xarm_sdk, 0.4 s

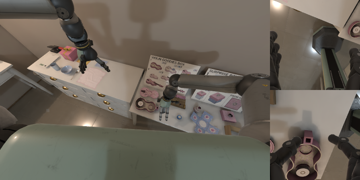R 388 -201 82, -11 0 -99, -99 0 11, 50, tips 0 -35 145, 23 100 132, 0 32 147, -23 100 132. L 494 263 394, 0 0 -100, 0 -100 0, 126, tips 0 76 145, 23 -74 147, 0 -74 147, -23 -74 147. Base. Camera 123 4 798, 51 3 -86, 6 -100 0
right.set_servo_cartesian([387.8, -200.8, 82.3, 173.7, -0.1, -89.9])
right.set_gripper_position(334)
right.move_thumb(0.0, -34.9, 144.8)
right.move_index(23.0, 99.7, 131.8)
right.move_middle(0.0, 32.4, 146.5)
right.move_ring(-23.0, 99.7, 131.7)
left.set_servo_cartesian([494.0, 263.1, 393.7, 179.9, 0.1, 0.0])
left.set_gripper_position(850)
left.move_thumb(0.0, 75.7, 144.9)
left.move_index(23.0, -74.0, 146.6)
left.move_middle(0.0, -74.0, 146.6)
left.move_ring(-23.0, -74.0, 146.6)
base.move(0.0, 0.0, 0.0)

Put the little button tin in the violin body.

right.set_servo_cartesian([353.4, -311.5, 72.8, 173.0, -0.1, -80.6])
right.set_gripper_position(338)
right.move_thumb(0.0, -35.1, 144.8)
right.move_index(23.0, 103.2, 128.4)
right.move_middle(0.0, 32.7, 146.5)
right.move_ring(-23.0, 103.2, 128.4)
left.set_servo_cartesian([494.1, 262.8, 393.7, 179.9, 0.1, 0.0])
base.move(0.0, 0.1, 0.0)
